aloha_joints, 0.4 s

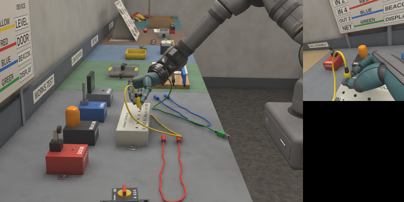R joints 49 47 28 99 -113 -49 118, 538 -19 969, -3 86 -51, 100 2 -1, 1, tips 18 30 105, 13 50 106, 6 38 53. Torso joints 589. Base. Camera 474 1023 1290, 3 -96 -29, -100 -3 1
[0.855, 0.816, 0.481, 1.728, -1.968, -0.864, 2.054, 0.01, 0.018, 0.030, 0.105, 0.013, 0.050, 0.106, 0.006, 0.038, 0.053, 0.589, 0.000, 0.000, 0.000]

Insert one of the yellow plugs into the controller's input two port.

[0.852, 0.894, 0.478, 1.712, -1.935, -0.845, 1.985, 0.00, 0.012, 0.043, 0.100, 0.015, 0.036, 0.101, 0.006, 0.038, 0.053, 0.589, 0.000, 0.000, 0.000]
